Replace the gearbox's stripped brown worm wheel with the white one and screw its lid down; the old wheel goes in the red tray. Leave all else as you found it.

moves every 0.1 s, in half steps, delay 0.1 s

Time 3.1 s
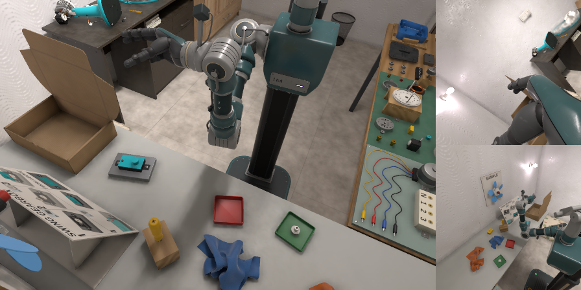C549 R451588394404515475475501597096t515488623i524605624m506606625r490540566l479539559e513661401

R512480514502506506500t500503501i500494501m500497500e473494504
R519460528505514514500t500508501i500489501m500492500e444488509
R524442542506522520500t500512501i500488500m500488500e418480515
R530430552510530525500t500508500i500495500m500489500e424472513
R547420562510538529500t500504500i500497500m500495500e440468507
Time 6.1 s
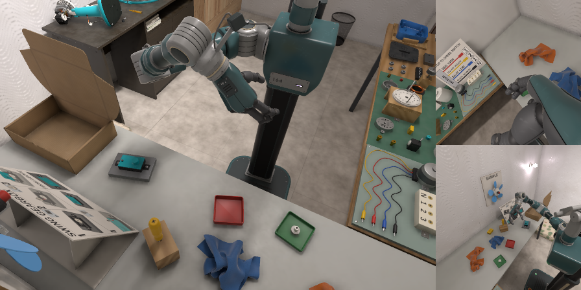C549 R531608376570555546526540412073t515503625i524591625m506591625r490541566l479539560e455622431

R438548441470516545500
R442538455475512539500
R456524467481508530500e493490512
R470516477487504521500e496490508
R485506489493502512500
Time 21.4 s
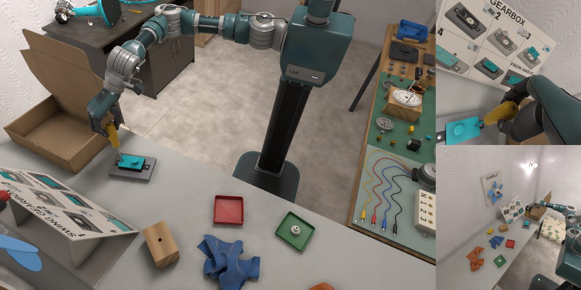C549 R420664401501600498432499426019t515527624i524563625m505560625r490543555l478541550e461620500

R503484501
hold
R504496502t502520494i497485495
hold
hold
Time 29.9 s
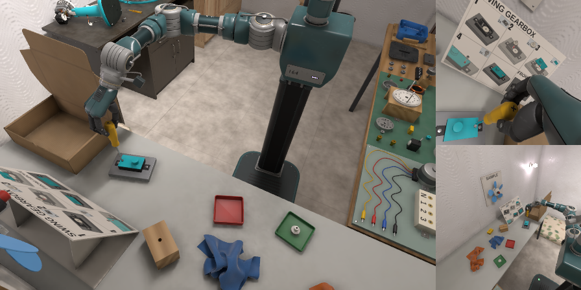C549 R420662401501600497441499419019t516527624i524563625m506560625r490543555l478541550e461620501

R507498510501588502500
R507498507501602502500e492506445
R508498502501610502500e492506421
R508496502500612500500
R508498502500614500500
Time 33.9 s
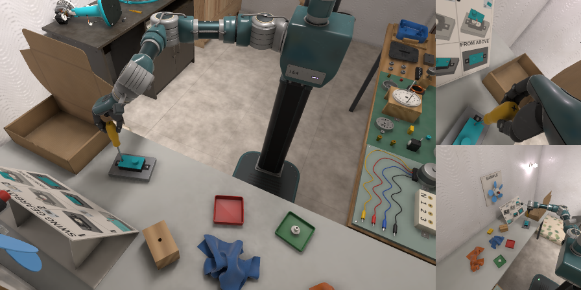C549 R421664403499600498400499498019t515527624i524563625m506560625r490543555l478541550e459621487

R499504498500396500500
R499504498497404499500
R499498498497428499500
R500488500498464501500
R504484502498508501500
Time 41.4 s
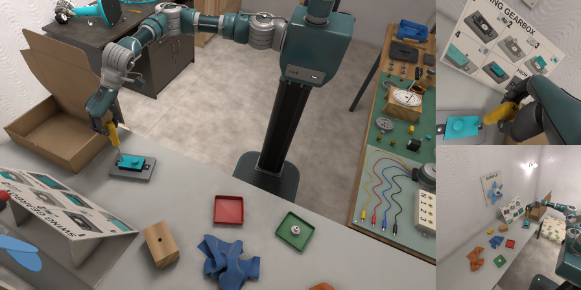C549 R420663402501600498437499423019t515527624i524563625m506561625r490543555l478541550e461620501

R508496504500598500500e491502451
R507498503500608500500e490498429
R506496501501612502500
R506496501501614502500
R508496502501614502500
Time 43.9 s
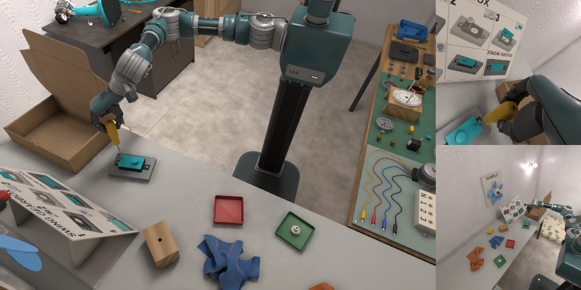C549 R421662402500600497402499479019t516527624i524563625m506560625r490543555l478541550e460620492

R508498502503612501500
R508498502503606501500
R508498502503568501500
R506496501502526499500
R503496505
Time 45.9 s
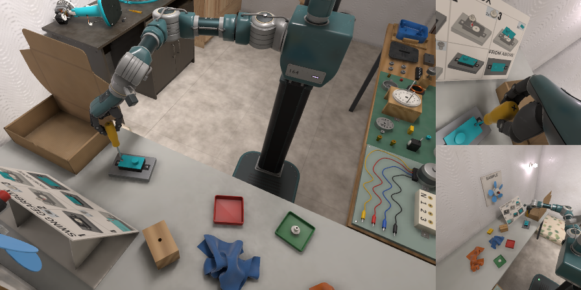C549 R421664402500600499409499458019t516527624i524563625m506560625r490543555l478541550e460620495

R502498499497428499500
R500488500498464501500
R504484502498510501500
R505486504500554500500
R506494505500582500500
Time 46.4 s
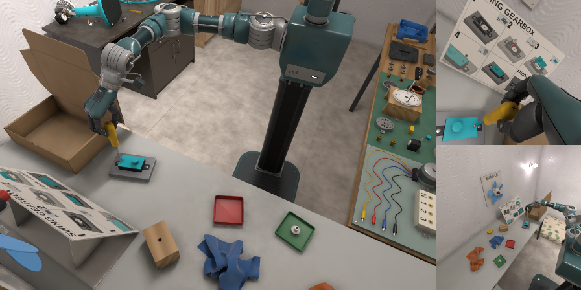C549 R420663401501600498437499422019t516527624i524563625m506560625r490543555l478541550e461620501

R505498504500598500500e492502452
R505498504500608500500
R505496504501612502500
R508498504501614502500
R509496503501614502500e506502395
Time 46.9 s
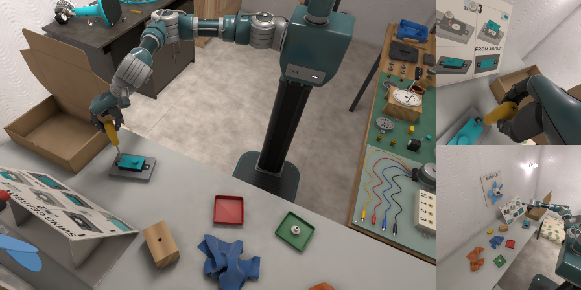C549 R421662402499600498400499499019t516527624i524563625m506560625r490543555l478541550e459621487

R509498503502606499500
R508506502503568501500
R506516501503520501500
R499512503500460500500
R498510504500412500500
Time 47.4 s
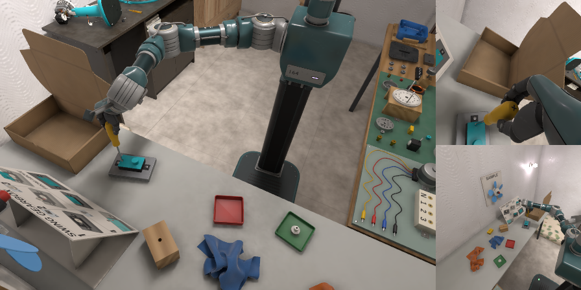C549 R422663402497600499423498563019t516527624i524563625m506560625r490543555l478541550e461622468

R497510502502390499500m500497500
R497510499502386499500
R499510496502386499500
R501510497501386502500
R501510497500394500500
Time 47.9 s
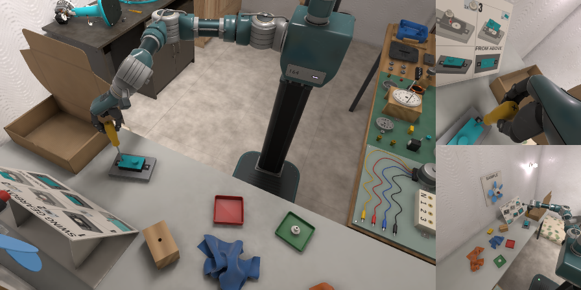C549 R421663402500600498402499478019t516527624i524563625m506560625r490543555l478541550e460620491

R501510497500402500500
R502504496498426501500
R503494501498464501500
R503490501
R504490502
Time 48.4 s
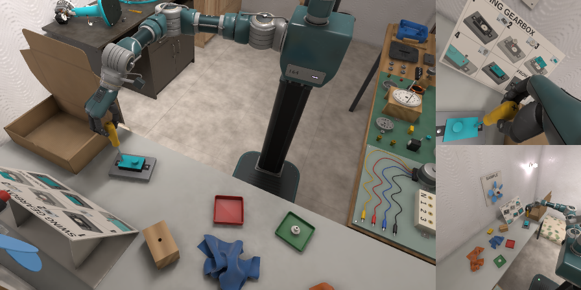C549 R420663401501600498440499420019t516527624i524563625m506560626r490543555l478541550e461620501

hold
hold
hold
R506498501502534503500
R509498503503572508500
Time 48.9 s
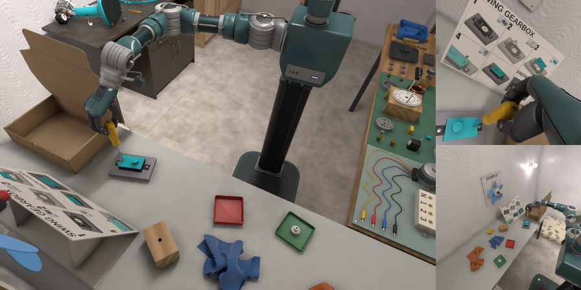C549 R420662401501600497441498420019t516527624i524563625m506560626r490543555l478541550e461620501

R511496502503594508500
R507496503501604504500e492504431
R504496502501610502500
R504498502501614502500
R507498500503614501500e506506387
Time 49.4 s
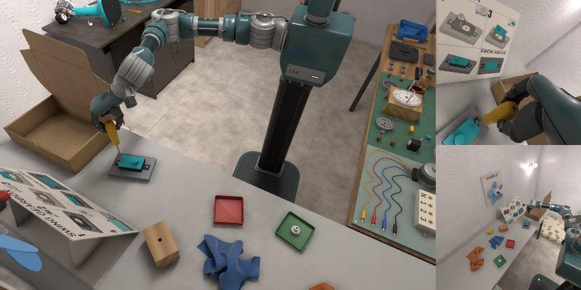C549 R421662402497600501401497488019t516527624i524563625m506560626r490543555l478541550e459621488

R507498500503614501500t502519495m500496498
R507502500503588501500e514492411
R507512503503546501500
R503512505501490502500
R501508504500434500500
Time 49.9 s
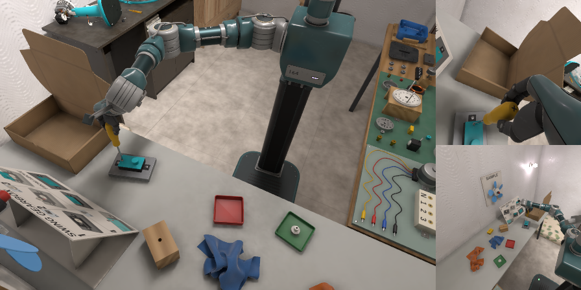C549 R422663402499600504423496564019t515527624i524563625m506560625r490543555l478541550e461620466

R499504503500398500500
R498504501500388500500
R500504500500386500500
R502504499500386500500
R502504499500390500500
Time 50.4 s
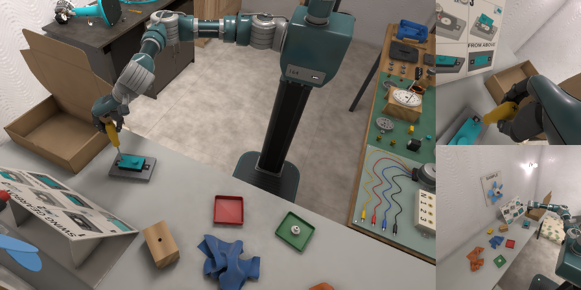C549 R421664402497600502401497488019t515527624i524563625m506560625r490543555l478541550e459620488

R502504499498396501500
R502502499498410501500
R500492500498446501500
R500484500498488501500
R503484501498538501500
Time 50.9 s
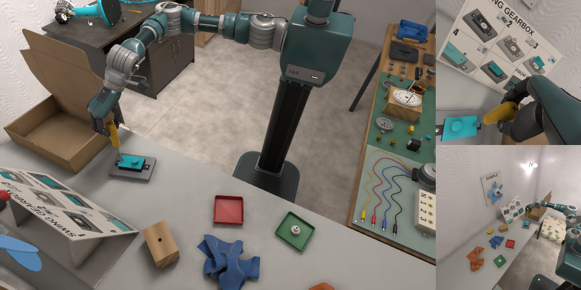C549 R421664401497600499440497420019t515527624i524562625m506560625r490543555l478541550e461619501

R507492503500574500500
R507496503500596500500
R504498502500608500500t504520495
R506498501501612502500e492496406
R506498501501614502500
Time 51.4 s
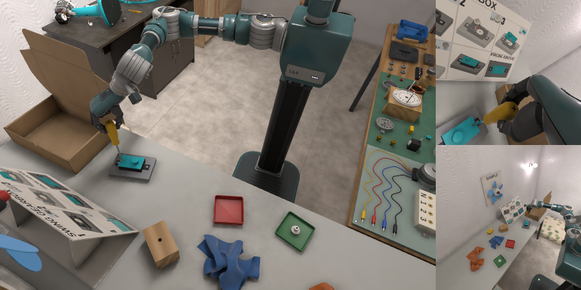C549 R421662402497600500404497472019t515527624i524562625m506560625r490543555l478541550e460620492

R506494501501614502500
R507496503503612501500
R508496502503580501500
R508498502503538501500
hold
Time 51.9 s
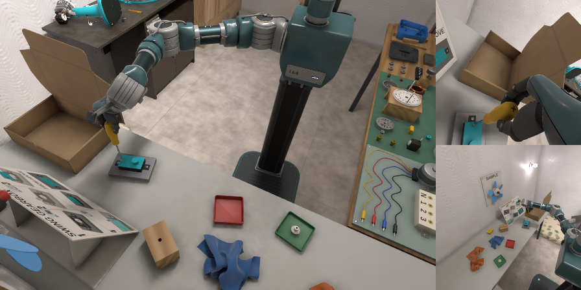C549 R422662402498600503421497561019t516527625i524563625m506560625r490543555l478541550e461620467

hold
R501498502496498498500
R500502500493498497500
R501508502495500496500
R502514503499494498500
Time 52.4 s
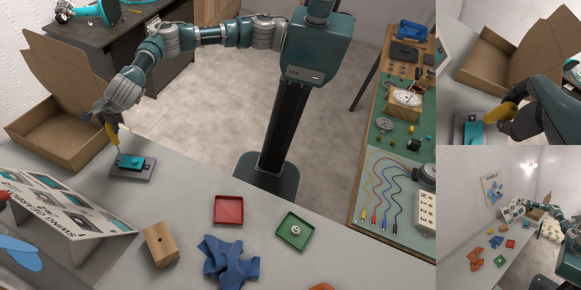C549 R422662402500600502423499564019t516527625i524563625m506560625r490543555l478541550e461620466

R499512503500454500500
R498504501498412501500
R498504504500392500500
R498504501500388500500
R501504497500386500500
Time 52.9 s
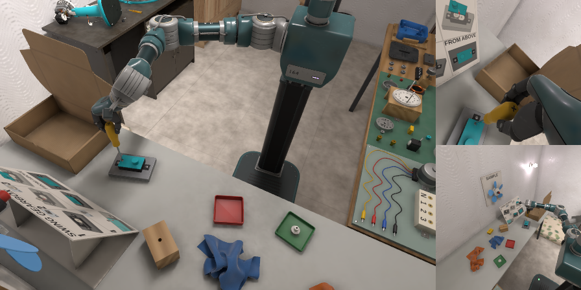C549 R421664402500600501402500518019t516527625i524563625m506560625r490543555l478541550e459620480

R502504496500386500500
R502504499500394500500
R502504499498402501500
R500498500498428501500
R501488502498464501500
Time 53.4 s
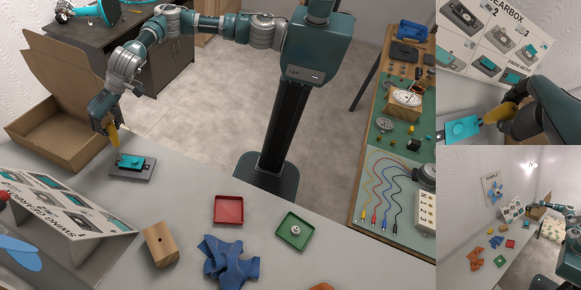C549 R421664401500600501430500429019t516527625i524563625m506560625r490543555l478541550e460620499

R503484501
hold
hold
hold
R504498502500508500500
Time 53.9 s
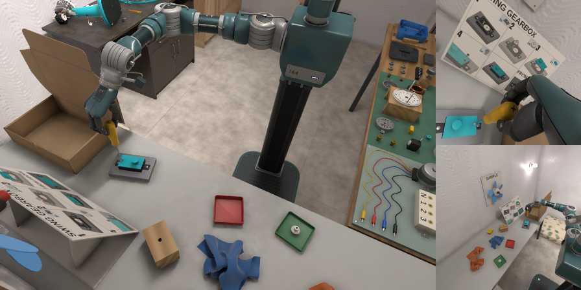C549 R420662401499600500442500419019t516527625i524563625m506560625r490543555l478541550e461619500

R504498502500540500500
R507498503500572500500
R507498503500594500500e492498457
R505498504500606500500
R504498502500612500500
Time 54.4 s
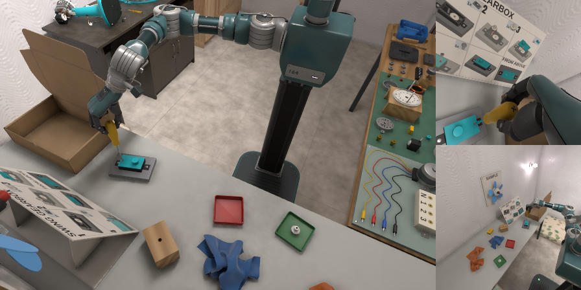C549 R421662402500600501412500452019t516527625i524563625m506560625r490543555l478541550e460619496

R505498504501614502500
R507498503503614501500e504500396
R508496502503614501500
R507502500503586501500
R506512501
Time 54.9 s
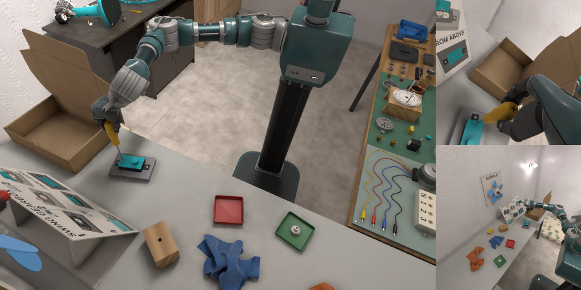C549 R422662402500600500413500550019t516527625i524563625m506560625r490543555l478541550e460620472

R501514504500482500500
R501506504500430500500
R499506503500398500500
R500506500500386500500
R501506497500386500500
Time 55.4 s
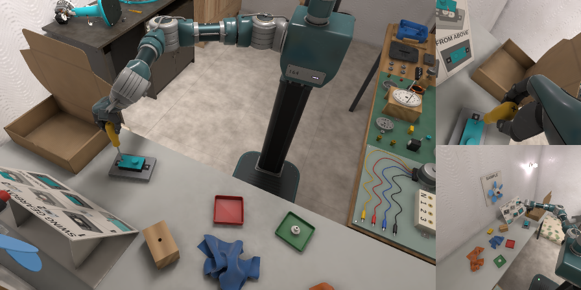C549 R421664402500600500404500527019t516527625i524562625m506560625r490543555l478541550e459620478

R501506497500386500500
R502506499500390500500
R503506501500396500500
R502502499498414501500
R500492500498450501500t502520494i498486495m500497499
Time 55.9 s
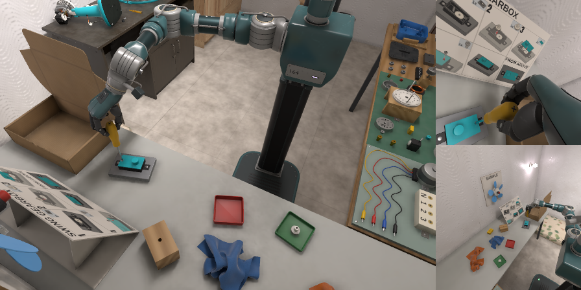C549 R421664401500600501425501434019t516527625i524562625m506560625r490543555l478541550e460619498

R503486501498494501500
R506486501498542501500
R508490504500576500500
R505496504500596500500e492498452
R504498502500608500500
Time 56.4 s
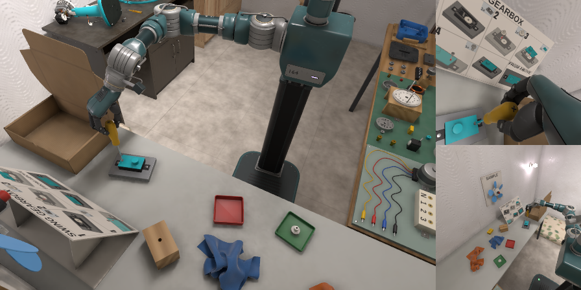C549 R421662402500600501420500440019t515527625i524562625m506560625r490543555l478541550e460619498

R504496502501614502500
R505498504501614502500
R507498503501612502500
R507498503503610501500e512498393
R508504502503576501500
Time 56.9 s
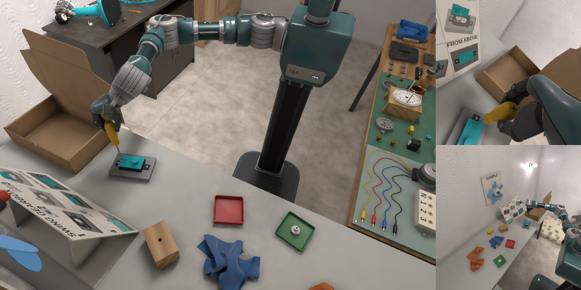C549 R421662402500600500406500535019t515527625i524562625m506560625r490543555l478541550e460620476

R506512501
R501514504502472499500
R498510504502420499500t505520494
R498510501502392499500
R500510500502386499500
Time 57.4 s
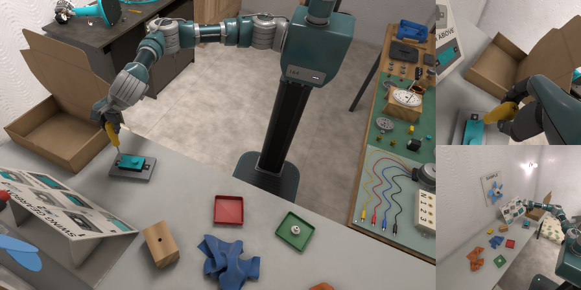C549 R422663402500600500409500542019t515527624i524563625m506560625r490543555l478541550e460620474

R501510497500386500500
R502510499500386500500
R502510499500392500500
R502510499500398500500
R502506499500420500500
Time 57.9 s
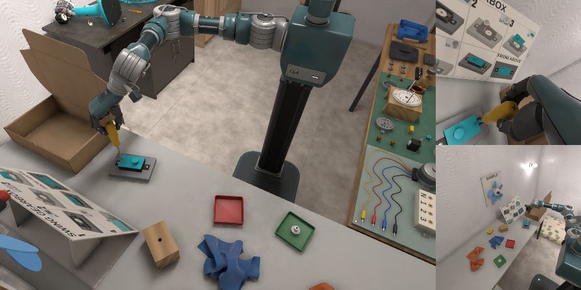C549 R421663401500600501416500446019t516528624i524563625m506560625r490543555l478541550e460619496

R501496502498458501500
R503490501498504501500
R504490502500550500500
R505492504500582500500t502519494i497485494
R507496503500600500500
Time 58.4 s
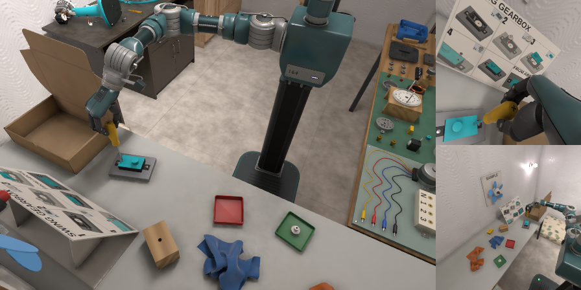C549 R421662401500600501428500430019t516527624i524563625m506560625r490543555l478541550e460619499

R505498504501608502500e492498428
R505498504501612502500
R506496501501612502500
R507496503502614499500
R507496503502606499500
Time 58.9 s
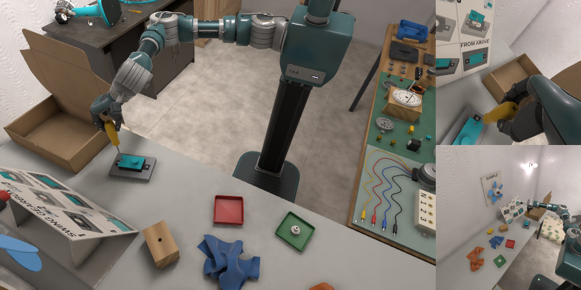C549 R421662402500600500402500519019t516527624i524563625m506560625r490543555l478541550e459620480

R507496503503568501500
hold
hold
R504498502
hold
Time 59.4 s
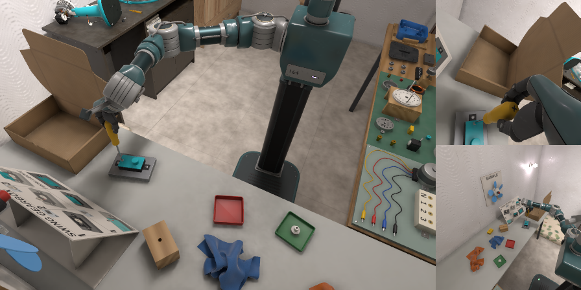C549 R422662402500600501424500564019t516527624i524563625m506560625r490543555l478541550e461620467

R504500502
R505502507
R503508505
R501514502500494500500
R500512500500456500500
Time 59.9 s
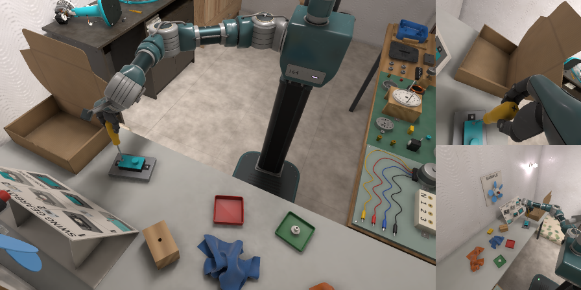C549 R422663403500600501423500564019t516527624i524563625m506560625r490543555l478541550e461621468

R498504501500414500500
R496504505500392500500
R496506501500386500500
R498506497500386500500
R499506496500386500500
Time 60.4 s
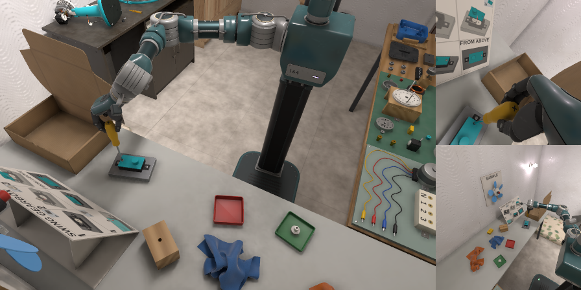C549 R421664403500600501400500498019t516527624i524563625m506560625r490543555l478541550e459620486

R501506497500394500500
R501504497497400499500
R501498497497428499500
R501488502498466501500
R504486502498514501500
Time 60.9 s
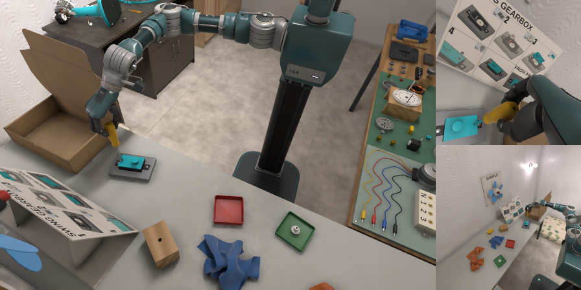C549 R420664401500600501438500422019t516527624i524563625m506560625r490543555l478541550e461619500

R506488505498560501500
R507494507500588500500
R506496505500602500500
R505498504500610500500e491498424
R507498503501612502500
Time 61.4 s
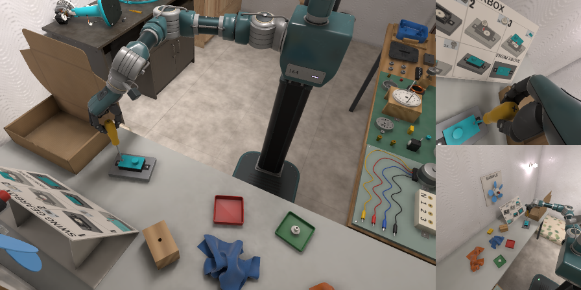C549 R421662402500600500407500463019t515527624i524563625m506560625r490543555l478541550e460620494

R508494504503614501500
R509496503503614501500
R509500503503600501500
R508510502503558501500
R504516502502508499500
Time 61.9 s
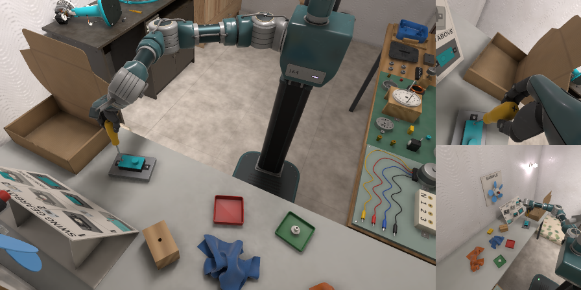C549 R422662403500600500418500557019t516527624i524563625m506560625r490543555l478541550e461620470

R498510504500450500500
R498504504500408500500
R497506502500388500500
R497506499502384499500
R499506496500384500500
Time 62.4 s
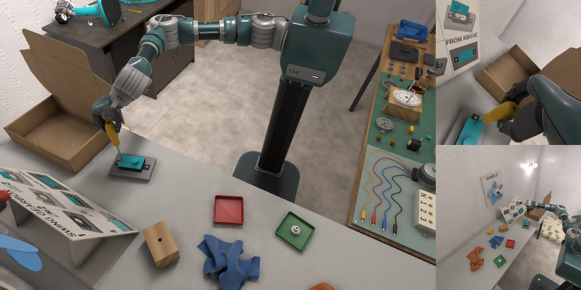C549 R421664403500600500401500515019t515527624i524563625m506560625r490543555l478541550e459620482

R499506496500388500500
R501506497500396500500
R501504497498404501500
R501496497498434501500
R500486500498472501500
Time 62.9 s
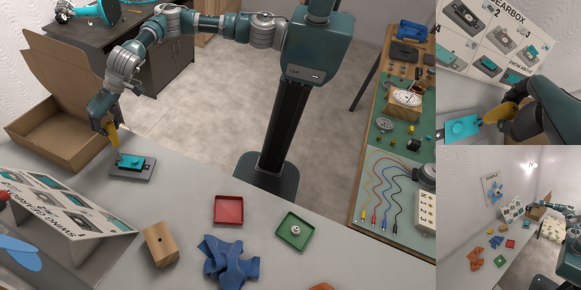C549 R420664401500600501431501427019t515527624i524563625m506560625r490543555l478541550e460619499

R504486499
R506488501
hold
hold
R503498505500536500500
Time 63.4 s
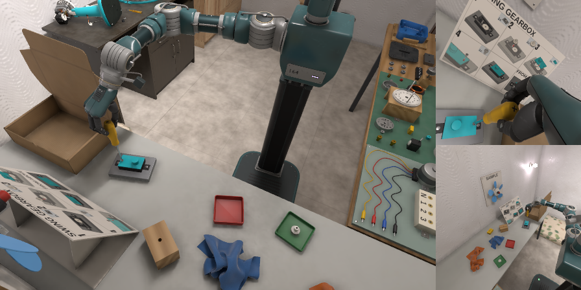C549 R420662401500600500441500420019t515527624i524563625m506560625r490543555l478541550e461619500

R503498508500574500500
R507498507500596500500
R508498504500606500500
R508498504501612502500
R507496503501614502500e495494404
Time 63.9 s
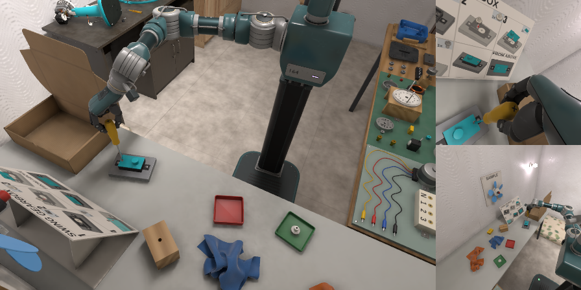C549 R421662403501600500405501470019t515527624i524563625m506560625r490543555l478541550e460620493

R509496503501614502500
R509494503501614502500
R509504503503586501500
R506514501503542501500
R501514502502482499500t504519494i498485495m499495498
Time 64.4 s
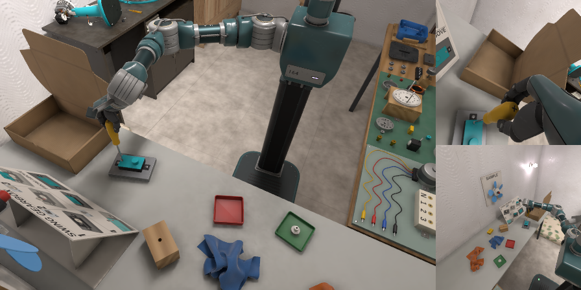C549 R422662403500600500420500560019t515527624i524563625m506560625r490543555l478541550e461620469

R498506504500428500500
R496504505500398500500
R496506501500388500500m500497499
R498506497500386500500
R499506496500384500500
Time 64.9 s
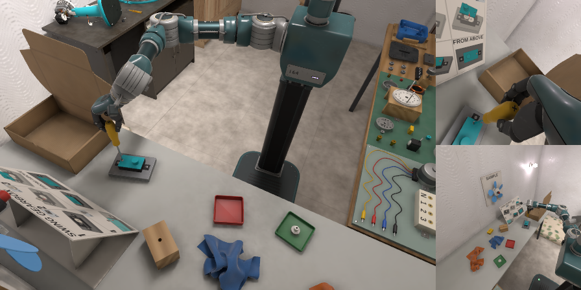C549 R421664403500600500400500507019t516527624i524563625m505559625r490543555l478541550e459620484

R499506496500390500500
R501504497498398501500
R501502497498414501500
R502492499498450501500
R503486501498494501500
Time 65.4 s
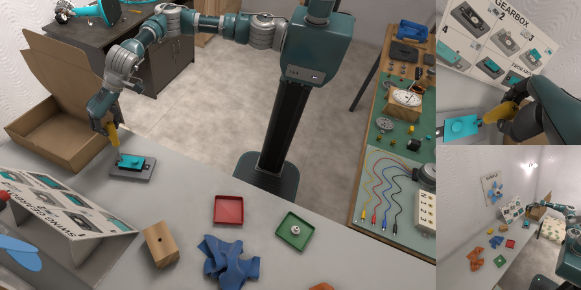C549 R420664402500600501435500424019t516527624i524563625m505560625r490543555l478541550e461620500

R505486504498542501500
R507490507500576500500
R508496504500598500500t502519495e491500455
R507498503500608500500e492498431
R507496503501612502500
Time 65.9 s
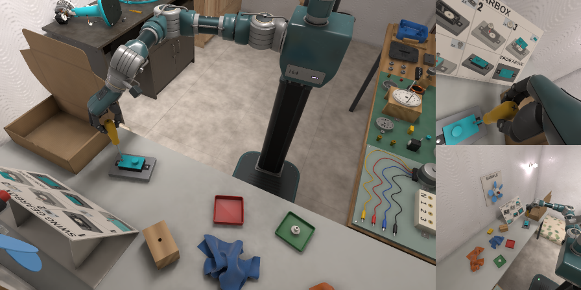C549 R421662403500600500410501456019t516527624i525563625m505560625r490543555l478541550e460620496

R508496504501614502500
R509498503503614501500
R511498502502610499500
R510506500503576501500
R507514503503530501500
